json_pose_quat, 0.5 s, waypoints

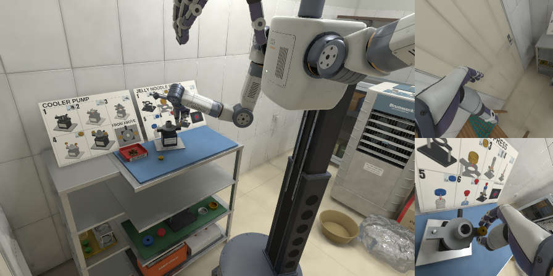R 410 -399 139, 0 0 -100, -37 -93 1, 21, tips 14 28 124, 24 65 125, 6 64 125, -10 42 56, -22 42 51. L 443 401 646, 0 0 -100, -100 0 0, 96, tips 15 12 123, 21 -106 124, 4 -106 125, -13 -107 122, -28 -104 102. Camera 548 763 676, -22 -86 -47, -97 22 6
{"right": {"position": [0.410, -0.399, 0.139], "rotation": [0.002, 0.982, -0.189, -0.001], "gripper": 0.021, "thumb": [0.014, 0.028, 0.124], "index": [0.024, 0.065, 0.125], "middle": [0.006, 0.064, 0.125], "ring": [-0.010, 0.042, 0.056], "little": [-0.022, 0.042, 0.051]}, "left": {"position": [0.443, 0.401, 0.646], "rotation": [0.001, 0.707, -0.707, 0.000], "gripper": 0.096, "thumb": [0.015, 0.012, 0.123], "index": [0.021, -0.106, 0.124], "middle": [0.004, -0.106, 0.125], "ring": [-0.013, -0.107, 0.122], "little": [-0.028, -0.104, 0.102]}}

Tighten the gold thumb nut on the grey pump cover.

{"right": {"position": [0.409, -0.400, 0.138], "rotation": [-0.001, 0.952, 0.305, -0.001], "gripper": 0.026, "thumb": [0.013, 0.026, 0.124], "index": [0.025, 0.068, 0.125], "middle": [0.006, 0.067, 0.125], "ring": [-0.009, 0.043, 0.056]}, "left": {"position": [0.442, 0.400, 0.646], "rotation": [0.000, 0.707, -0.707, 0.000]}}
